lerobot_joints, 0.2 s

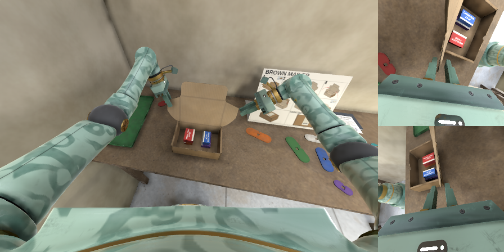R joints 48 40 -33 68 130 -105 -34, 530 -257 180, 0 73 -68, 97 -16 -17, 20. L joints 66 -2 -16 41 84 -132 -24, 584 94 183, -17 -34 -93, -98 2 17, 20. Torso joints 382. Base. Head 0 54. Camera 124 0 629, 58 0 -81, 0 -100 0
{"right_j1.pos": 48.1, "right_j2.pos": 39.8, "right_j3.pos": -33.0, "right_j4.pos": 67.9, "right_j5.pos": 129.6, "right_j6.pos": -105.1, "right_j7.pos": -33.9, "right_grip.pos": 18, "left_j1.pos": 65.5, "left_j2.pos": -2.5, "left_j3.pos": -16.0, "left_j4.pos": 40.6, "left_j5.pos": 83.6, "left_j6.pos": -132.3, "left_j7.pos": -23.6, "left_grip.pos": 18, "t1.pos": 382.3, "forward.pos": 0.0, "left.pos": 0.0, "turn_left.pos": 0.0, "pan.pos": 0.0, "tilt.pos": 54.5}

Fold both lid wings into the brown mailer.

{"right_j1.pos": 45.9, "right_j2.pos": 39.2, "right_j3.pos": -33.0, "right_j4.pos": 70.6, "right_j5.pos": 127.4, "right_j6.pos": -102.3, "right_j7.pos": -33.8, "right_grip.pos": 0, "left_j1.pos": 60.6, "left_j2.pos": -2.3, "left_j3.pos": -16.3, "left_j4.pos": 46.9, "left_j5.pos": 84.1, "left_j6.pos": -133.4, "left_j7.pos": -20.6, "left_grip.pos": 0, "t1.pos": 382.3, "forward.pos": 0.0, "left.pos": -0.1, "turn_left.pos": 0.0, "pan.pos": 0.1, "tilt.pos": 54.5}
